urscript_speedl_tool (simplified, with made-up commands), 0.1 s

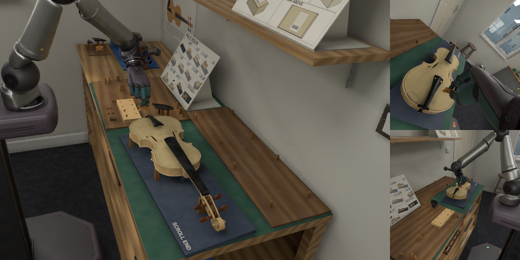R -148 587 1145, 5 99 -11, 41 -12 -90, 0, tips 15 39 124, 23 51 125, 6 52 125, -10 42 56, -22 41 51. Base. Camera 775, 4 52 86, 100 -8 0

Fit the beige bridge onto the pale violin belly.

speedl(in_tool([0.061, 0.202, 0.043, 0.00, 0.00, 0.00]), a=5)
rq_move(255)
set_thumb([0.000, 0.000, 0.000])
set_index([0.000, 0.000, 0.000])
set_middle([0.000, 0.000, 0.000])
set_ring([0.000, 0.000, 0.000])
set_little([0.000, 0.000, 0.000])
set_base([0.000, 0.000, 0.00])
